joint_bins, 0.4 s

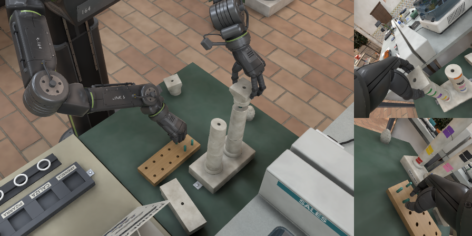R joints 70 34 -109 100 24 -49 80, 504 -76 58, 0 0 -100, 95 32 0, 8, tips 13 25 105, 12 54 106, 5 36 62, -9 34 55, -18 33 49. L joints 99 14 -99 69 70 -63 58, 668 13 332, 1 -2 -100, -100 8 -1, 50, tips 13 -8 105, 21 -70 106, 5 -70 105, -8 -36 47, -18 -35 43. Torso joints 755. Base. Camera 998 -637 1067, -42 48 -77, 76 66 0

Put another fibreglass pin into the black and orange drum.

124 126 128 122 124 131 129 26 128 128 128 128 128 128 128 128 128 128 128 128 128 128 128 125 128 127 129 125 130 130 109 128 128 128 128 128 128 128 128 128 128 128 128 128 128 128 128 128 128 128
